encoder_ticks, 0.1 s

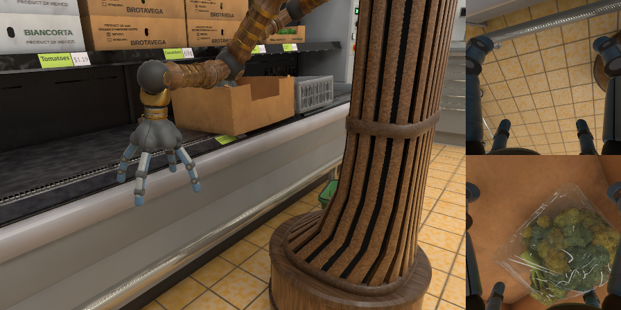R joints 25 79 -118 91 64 -60 75, 700 -55 727, 20 0 -98, 98 6 20, 195, tips 0 -125 169, 125 0 169, 0 124 169, -125 0 169. L joints -13 45 111 116 -37 -93 11, 293 625 701, 6 5 -100, 51 -86 -1, 195, tips 0 110 179, 110 0 179, 0 -110 179, -110 0 179. Torso joints 331. Camera -405 1072 1052, 64 -69 -33, -74 -67 -3
2328,2947,704,3083,2777,1370,2906,195,0,-125,169,125,0,169,0,124,169,-125,0,169,1903,2561,3312,3366,1627,991,2175,195,0,110,179,110,0,179,0,-110,179,-110,0,179,331

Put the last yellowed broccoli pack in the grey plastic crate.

2311,2937,715,3025,2802,1379,2859,195,0,-124,170,125,0,169,0,121,171,-125,0,169,1903,2562,3311,3367,1626,990,2175,195,0,110,179,110,0,179,0,-110,179,-110,0,179,331
